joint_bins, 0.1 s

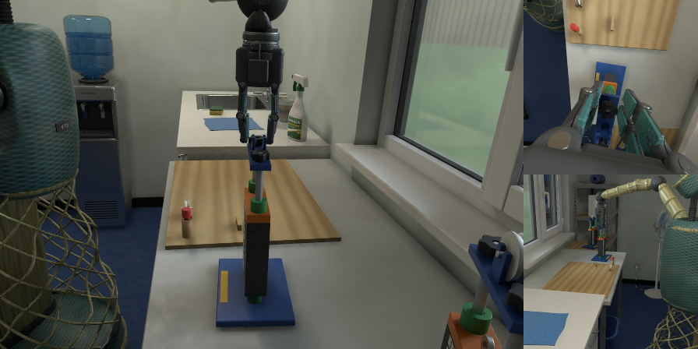R joints 139 18 20 73 -28 -72 91, 881 -284 315, 0 0 -100, 98 21 0, 35. Torso joints 620. Base. Camera 1065 -971 494, -23 91 -35, 97 26 4

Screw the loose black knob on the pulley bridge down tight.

126 134 136 129 120 125 87 79 129 128 128 128
